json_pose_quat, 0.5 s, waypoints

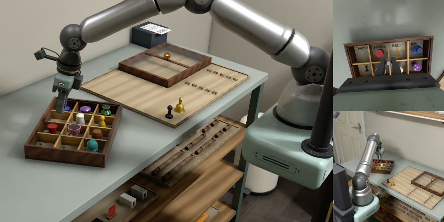R 622 410 94, 15 8 -98, 49 -87 0, 18. Camera -344 1392 834, 46 -75 -47, -83 -56 8
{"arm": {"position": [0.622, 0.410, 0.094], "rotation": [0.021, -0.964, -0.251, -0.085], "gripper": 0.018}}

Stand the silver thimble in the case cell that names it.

{"arm": {"position": [0.588, 0.507, 0.078], "rotation": [0.024, -0.962, -0.257, -0.087], "gripper": 0.000}}
